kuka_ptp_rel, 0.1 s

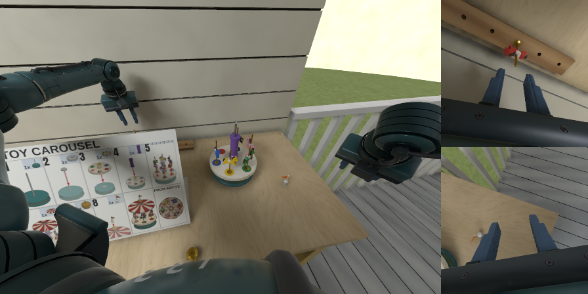R joints 108 46 -103 121 -111 90 101, 475 -211 202, 47 -24 -85, -45 -89 0, 46. L joints 114 66 -120 63 96 -80 38, 507 579 172, 13 11 -99, -69 73 0, 30. Torso joints 383. Base. Head 20 40. Camera 109 29 501, 72 26 -64, 34 -94 0

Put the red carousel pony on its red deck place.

L: PTP_REL {A1 -0.07, A2 0.01, A3 0.06, A4 -0.21, A5 0.20, A6 -0.05, A7 -0.38}
